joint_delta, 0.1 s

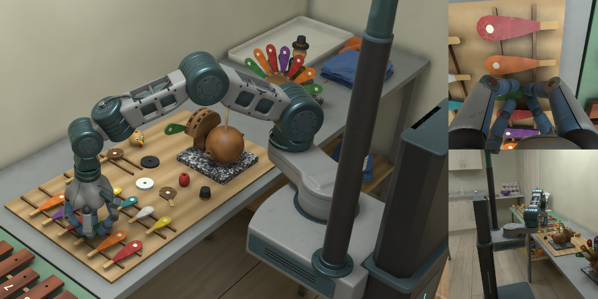R joints 20 -79 55 65 0 59 17, 473 375 38, 0 0 -100, 74 67 0, 24, tips 0 -23 159, 14 0 155, 0 20 158, -32 0 160. Torso joints 583. Base. Camera -515 1151 1114, 51 -66 -56, -76 -64 6

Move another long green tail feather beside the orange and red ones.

R502501487503494509509540t500478499i528500502m500524499r478500497 B500500500
